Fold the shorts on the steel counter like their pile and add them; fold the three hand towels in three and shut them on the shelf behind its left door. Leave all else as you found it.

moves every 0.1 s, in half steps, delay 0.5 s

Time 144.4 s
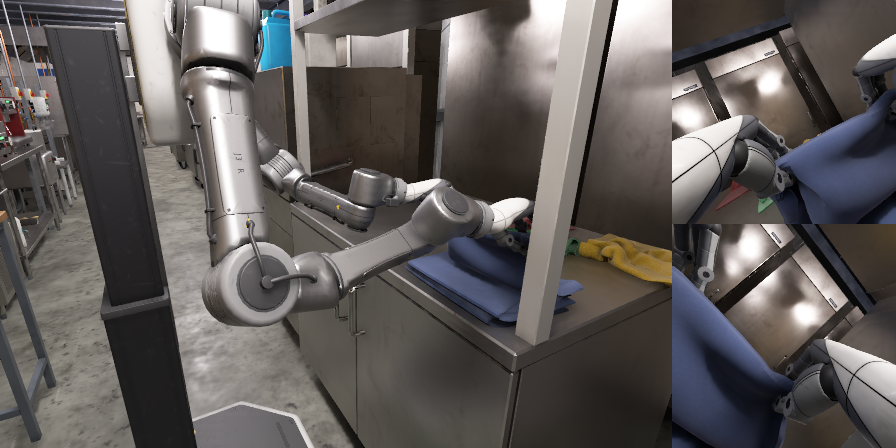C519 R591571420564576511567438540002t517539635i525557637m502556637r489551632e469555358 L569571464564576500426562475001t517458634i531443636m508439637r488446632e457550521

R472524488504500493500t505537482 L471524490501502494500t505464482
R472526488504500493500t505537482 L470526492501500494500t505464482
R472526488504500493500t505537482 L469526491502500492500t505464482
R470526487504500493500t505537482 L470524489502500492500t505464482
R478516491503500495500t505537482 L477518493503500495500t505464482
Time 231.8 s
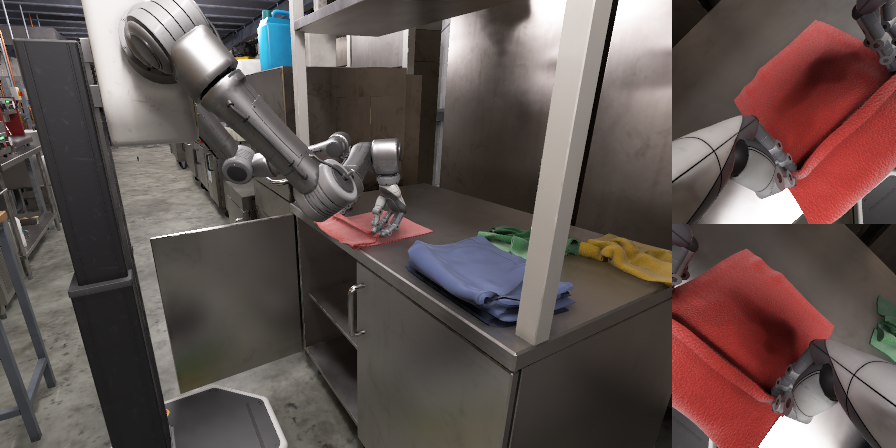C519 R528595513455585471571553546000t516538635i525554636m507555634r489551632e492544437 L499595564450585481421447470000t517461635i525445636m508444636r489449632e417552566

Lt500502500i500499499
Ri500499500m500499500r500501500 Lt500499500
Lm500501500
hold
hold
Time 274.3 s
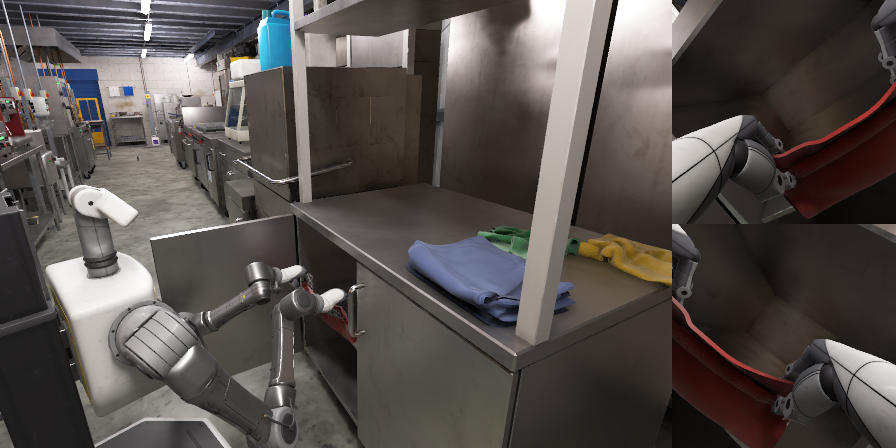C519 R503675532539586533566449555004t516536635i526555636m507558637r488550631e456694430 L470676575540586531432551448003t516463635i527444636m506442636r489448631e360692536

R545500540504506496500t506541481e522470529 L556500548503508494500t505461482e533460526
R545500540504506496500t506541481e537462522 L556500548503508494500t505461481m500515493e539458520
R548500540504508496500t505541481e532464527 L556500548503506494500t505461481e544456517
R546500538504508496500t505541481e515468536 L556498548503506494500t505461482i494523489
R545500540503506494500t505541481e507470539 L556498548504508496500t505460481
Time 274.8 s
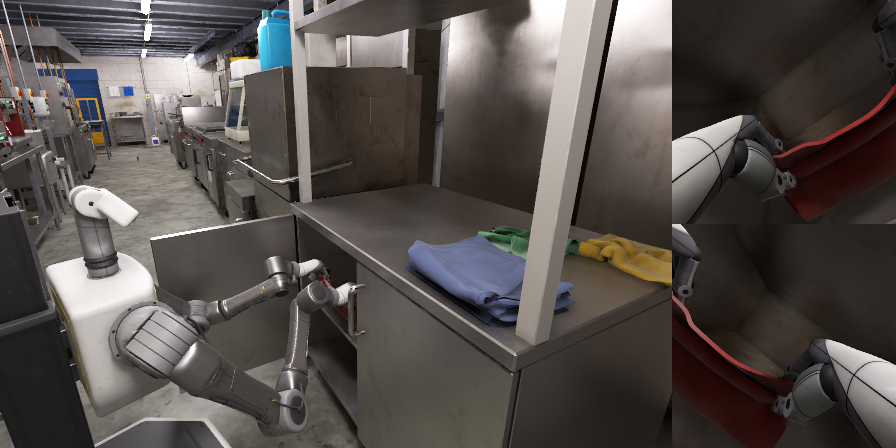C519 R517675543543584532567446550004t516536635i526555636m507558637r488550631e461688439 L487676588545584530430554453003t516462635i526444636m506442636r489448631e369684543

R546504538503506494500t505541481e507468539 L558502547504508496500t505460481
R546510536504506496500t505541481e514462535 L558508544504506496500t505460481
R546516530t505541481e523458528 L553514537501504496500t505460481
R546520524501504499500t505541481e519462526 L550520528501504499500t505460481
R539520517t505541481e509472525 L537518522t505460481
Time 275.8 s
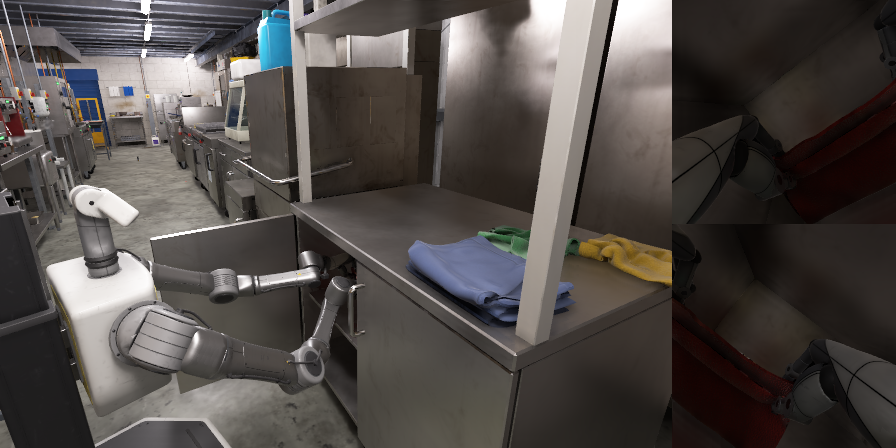C519 R543680564552580530569440540004t516537635i526555636m507559637r488550631e471669456 L519680611553580527428560464003t516462635i526444636m510443636r489448631e397654548

Rt505541481 Lt505460481
Rt505541481 Lt505460481
Rt505541481 Lt505460481
Rt505541481 Lt505460481
Rt505541481 Lt505460481
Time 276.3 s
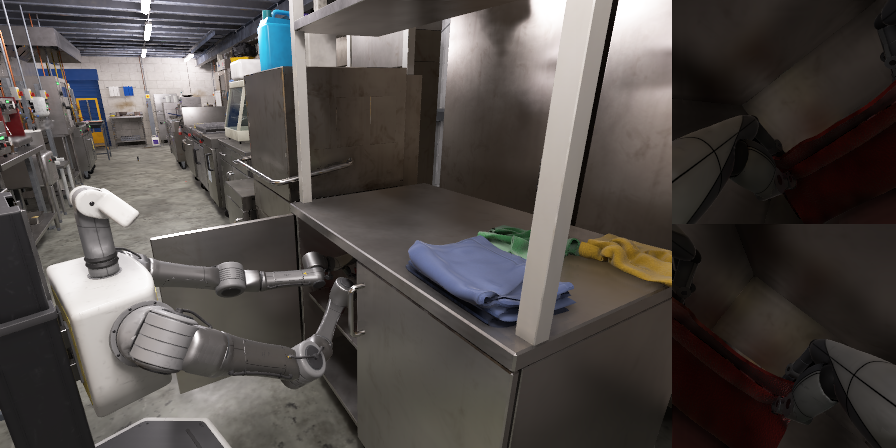C519 R545681565552580530569440540004t516537635i526555636m507559637r488550631e472668457 L522681613554580527429560464003t516462635i526444636m510443636r489448631e403648545

R496504496t505541481 L491502495t505460481
R488514492t505541481 L484512491t505460481
R483522489501500499500t505541481 L478520488501500499500t505460482
R478526488t505541481 L477522486t505460482
R478524488501502499500t505541481 L474522487t505461481
R477524486t505541481 L474520487501502499500t505460481
R476520488t505541481 L474520487t505460481
R474520487t505541481 L474518487t505461481
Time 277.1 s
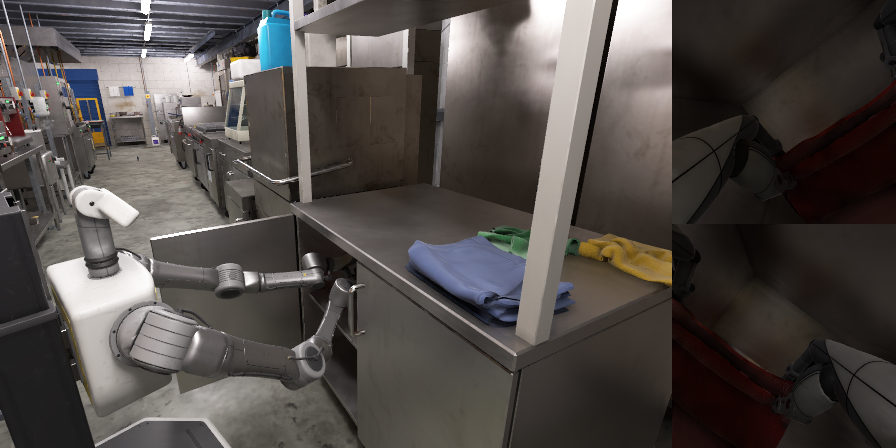C519 R545682564552580530569440540004t516537635i526555636m507559637r488550631e471669457 L521683612554580527429560464003t516462635i526444636m510442637r489448631e401651545

R474518487t505541481 L473520488t505461481
R476520485t505541481 L474520487t505461481
R477518486t505541481 L474518487t505461481
R477518486t505541481 L474518487t505461482
R476518488500500497500t505541481 L476520488501500499500t505461482
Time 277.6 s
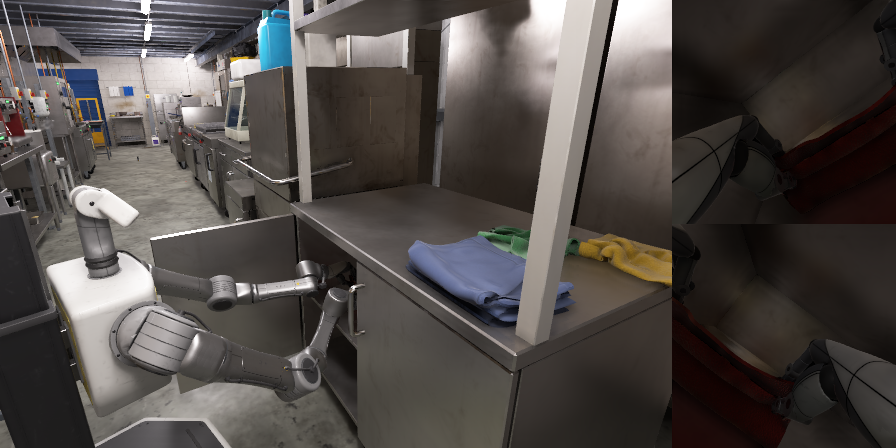C519 R539689561553579531569439539004t516537635i526555636m507559637r488550631e468675453 L515689609555579528429561465003t516462635i526444636m510442637r489448631e393663545

R476520488t505541481 L476522488t505461481
R478520488501500499500t505541481 L476522488501500499500t505461481
R478520488503500497500t505541481 L476520488501500496500t505461482
R478522488t505541481 L476520488t505461482
R476522488t505541481 L477522489501502499500t505461482
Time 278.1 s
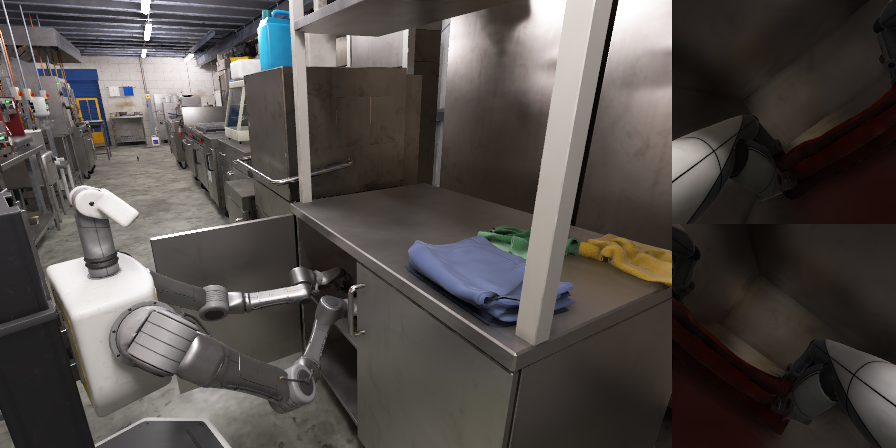C519 R532694558553579531569439538004t516537635i526555636m507559637r488550631e465680448 L508694606555579528429561465003t516462635i526444636m510442637r489448631e385672544

R480516489501500499500t505541481e494508489 L481518491503502497500t505461482
R490508493t505541481 Lt505461482
R497502497t505541481 L497500497t505461482
Rt505541481 Lt505461482
Rt505541481 Lt505461482
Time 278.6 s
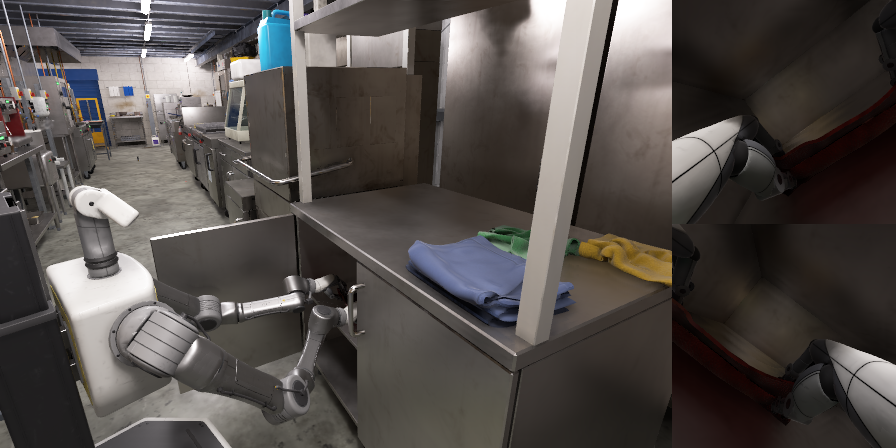C519 R527700555555577531567437538004t516537635i526555636m507559638r488550631e461685444 L502700603556577529431563465003t516462635i526443636m510442637r489448631e379680541

Rt505541481 Lt505461482
Rt505541481 Lt505461482
Rt505539482i493479490r501497498 Lt505462482i494523489m496514493
R499496499t502525490i496491496m499496496r500507500 L497496500499500501500t502476490i497511495m497504496r500491501
R497494497t499499498i500514501m499512499r500522502 L496496499t499502498i499489499m498488499r500478502
R497494497t497483499i499524500m499521498r500529501 L497494497t497519499i500478499m499475500r500476501
R497492497t497479499i500524498m500519498r500523500 L497492497t496522500i499477499m499480499r500478499
R497492497499500501500t497482500i499517498m500513499 L497490497499500501500t497518500i499482499m499487499r500489498
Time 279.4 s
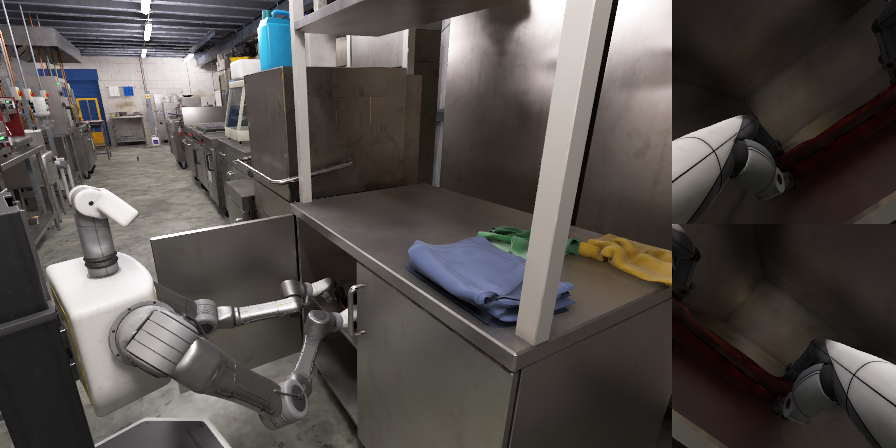C519 R524703554555577532567436538004t516537635i526555636m507559638r488550631e460687442 L500703602558576529432565466003t516462635i526443636m510442637r489448631e376682539

R497494497t499491500i499506499m500505500r500504499 L496494499t499508500i499493500m500497499r500495499
R496494499t499494500m500501500 L496496499t499506500i500499500
R496494499t499494500 L496496499499500501500i500502500m500501500r500499500
R496494499i500499500e507496501 L496494499
R497492497499500501500e514492500 L499492499
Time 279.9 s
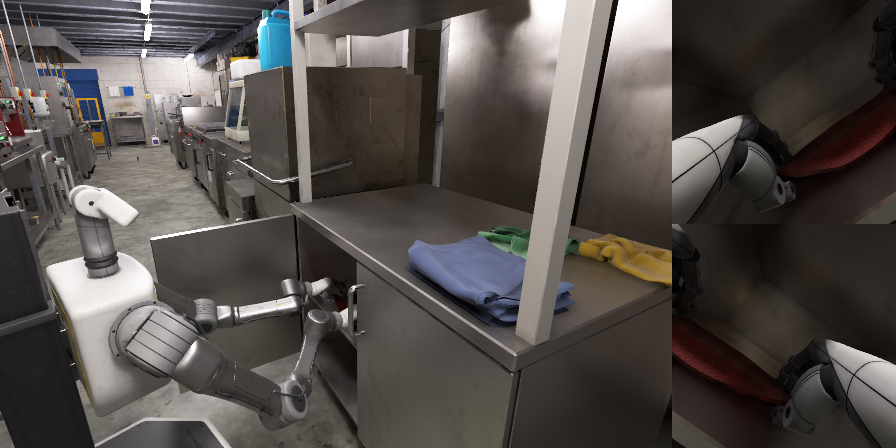C519 R524702554555577532567436538037t514525634i526577636m506579635r489579632e460687442 L499702601557577529431564466038t514475634i525423636m507419636r489422632e376682540

R497492497e516490498 L497494497500500503500
R496492499t500501500e514490500 L497492497t500501500
R497492497t500503500 L496492499t500498500
R497494497499500501500t501504500 L496492499t500497500
hold
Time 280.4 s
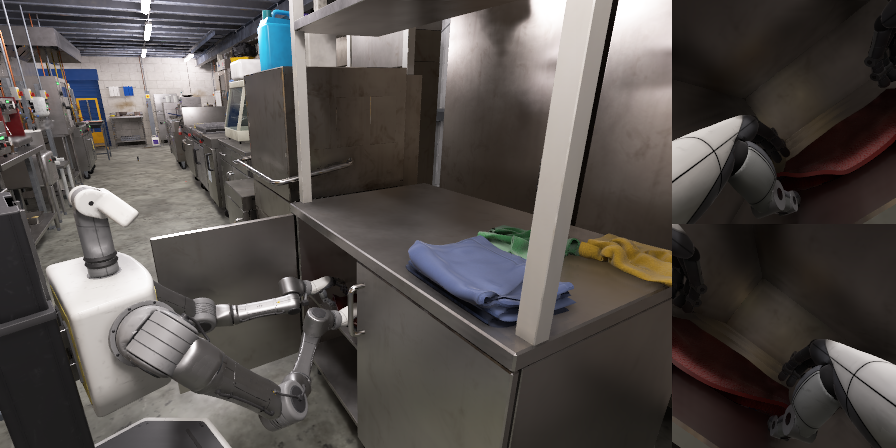C519 R523701553555578531567437538051t513517634i525583635m507583635r489583631e461687442 L498701601556578528430562465050t513483634i525417635m506417635r489416631e374682541

hold
R500496500
hold
hold
R500496500 L499496499
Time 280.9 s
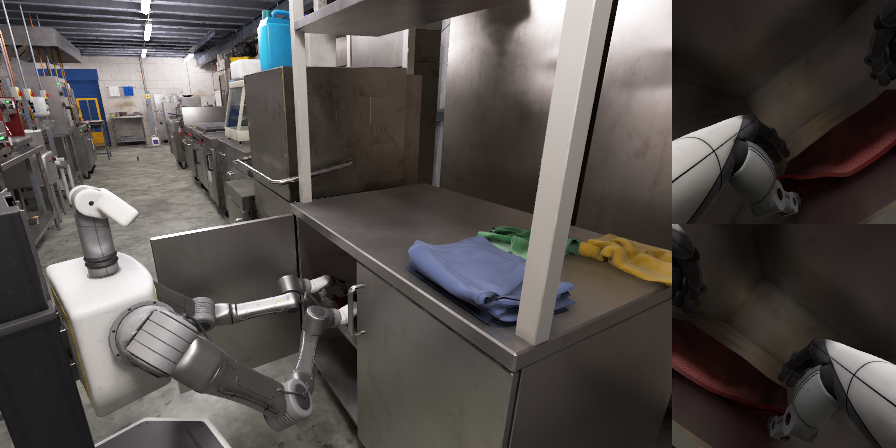C519 R522699553554579530568438539050t513517634i525583635m507583635r489583631e463685441 L498699601555579528429561465050t513483634i525417635m506417635r489416631e373682542

hold
R499496499
hold
hold
R486496489 L484496488499498501500
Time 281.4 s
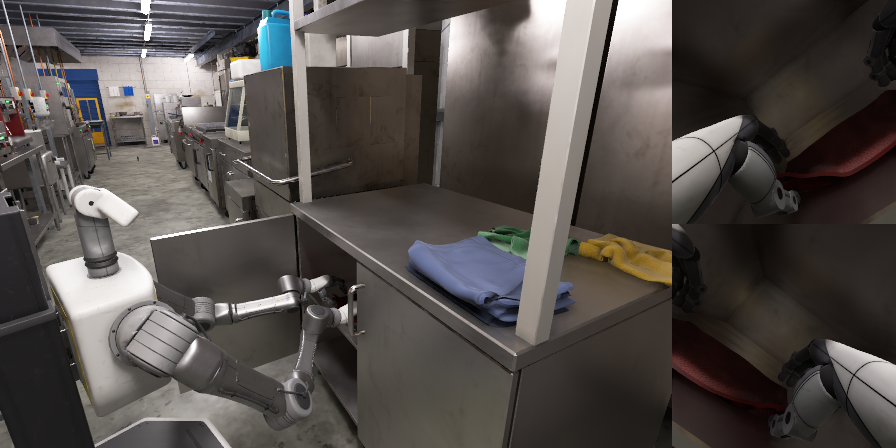C519 R522699553554579530568438539049t513519634i525583635m507583635r489583631e463685441 L498699601555579528429561465049t513482634i525417635m506417635r489416631e373682543

R471496481500498500500 L468494478
R464496477500496500500 L461494474500498500500
R465496478 L461496474501496499500
R465498478500498500500 L461496474
R465496478500496500500 L464496474500498500500
R473494477499494501500e501510473 L465492473499496501500e471518489
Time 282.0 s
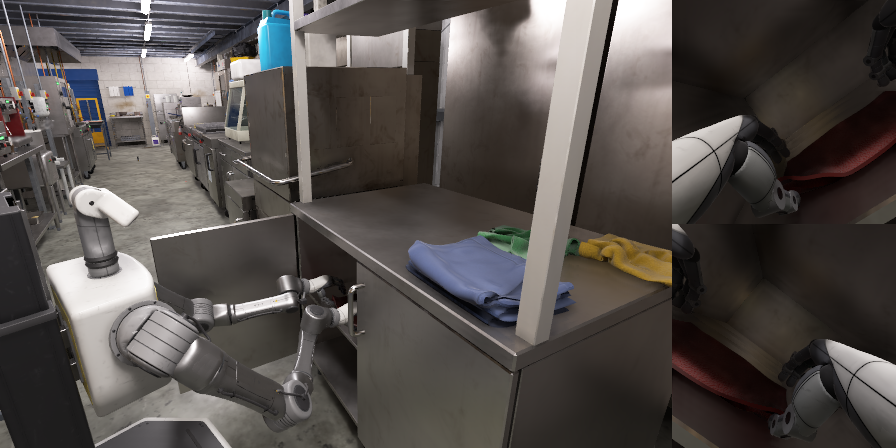C519 R520699551554579530568438539049t513519634i525583635m507583635r489583631e463686440 L495699599554579528429561464049t513482634i525417635m506417635r489416631e372683542

R480488475499494501500e508504472 L469488468499494501500e473514496
R484486474499494501500 L474484467499492501500e475510501
R485484475499494501500 L474486467497492503500
R484486474499492504500 L474484467497494503500
R485486472499492504500 L472484465499494504500
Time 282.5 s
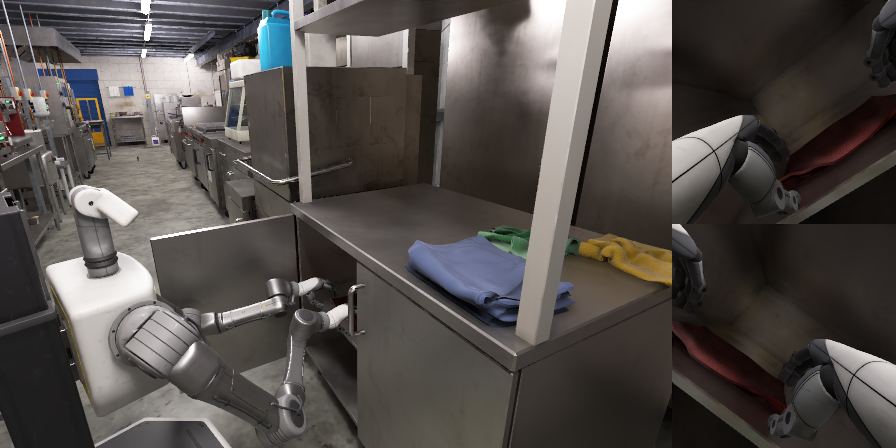C519 R511698546552579532567438542049t513519634i525583635m507583635r489583631e460691433 L485698593554579529431561462049t513482634i525417635m506417635r489416631e362691538

R485484472499492501500 L472486465500492503500e484508491
R487484473499494501500 L474486467499492501500e482504502
R485486475497494503500 L474486467497492503500e484506499
R484486476497492503500 L475486468499494504500
R490490485 L484490479
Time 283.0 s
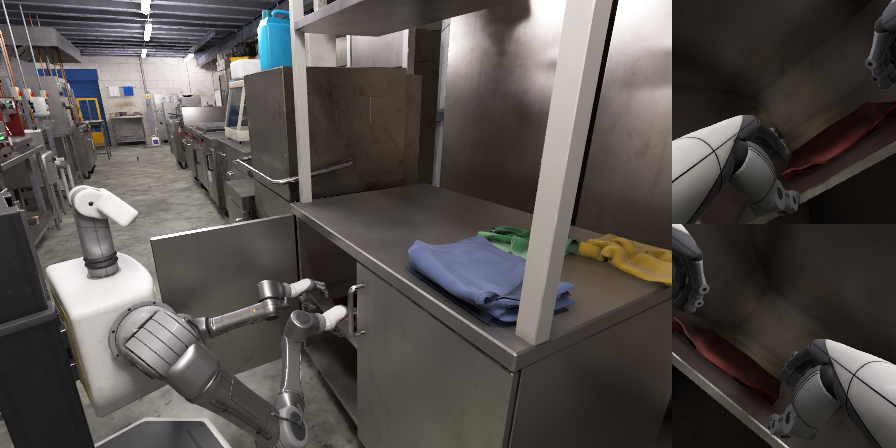C519 R506695539548580535565441547048t513519634i525583635m507583635r489583631e461692425 L477694584550581531432559456049t513482634i525417635m506417635r489416631e355694536

hold
hold
L500498500
R499498499
hold
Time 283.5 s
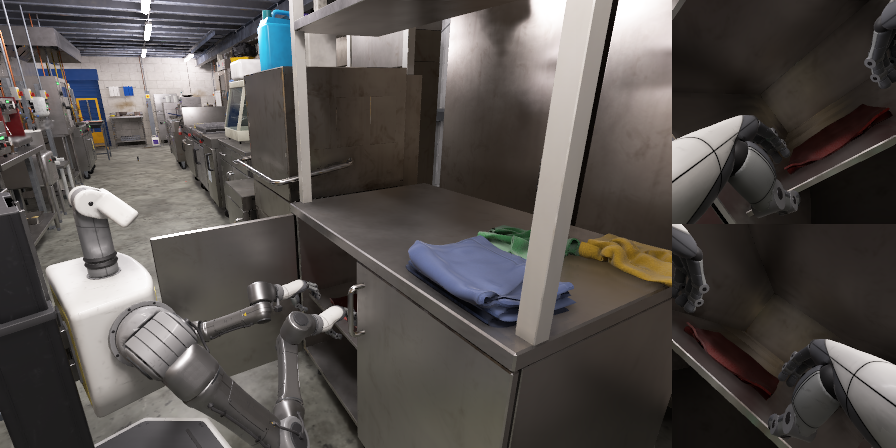C519 R502691532544582537563443552048t513519634i525583635m507583635r489583631e463693418 L470691575546582534434557451049t513482634i525417635m506417635r489416631e350697533

hold
R499500499
hold
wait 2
R477496481499498501500 L468496481499496501500
R455492463497494503500e494506469 L437494465497494503500
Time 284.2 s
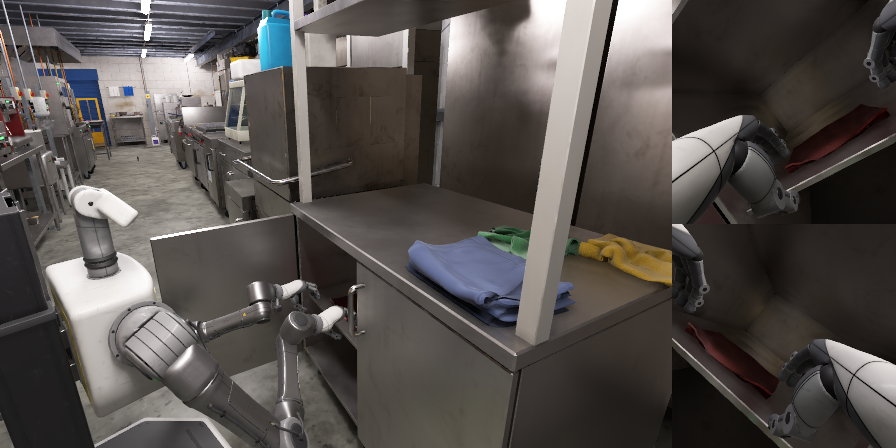C519 R502691532544582536563443552048t513519634i525583635m507583635r489583631e463693417 L470691575546582534434557451049t513482634i525417635m506417635r489416631e350697533

R446490455496494504500e495506462 L427492458496494504500
R446494455494494506500 L428494459496492504500
R446496455494494506500 L425496460496492504500
R446492455496492504500 L425494460496494507500
R445492456496492504500 L425494460496494507500e457512476
R445494456494494506500e491506472 L425494460494492506500e457512473
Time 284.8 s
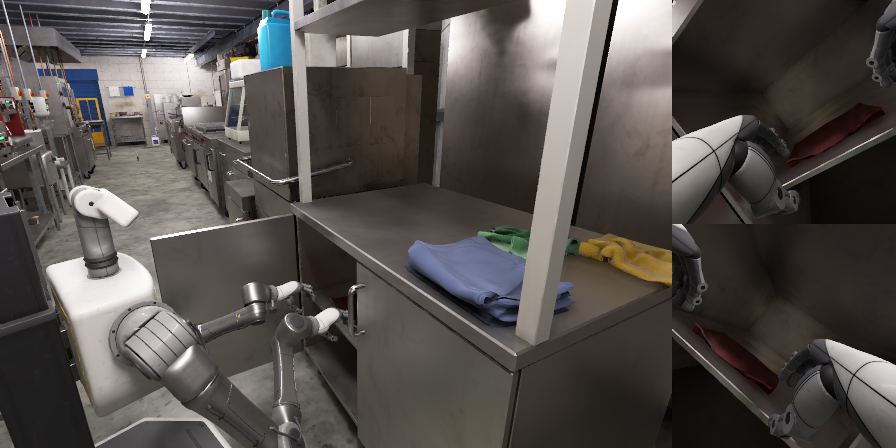C519 R497691528543583537563444554048t513519634i525583635m507583635r489583631e462694413 L463691571544583534434556449049t513482634i525417635m506417635r489416631e346699530

R447494458493494504500 L425496460494492506500e458512469
R451494459493494504500 L431496462497494506500
R468496473497496503500 L457496476499496504500
hold
L499498499
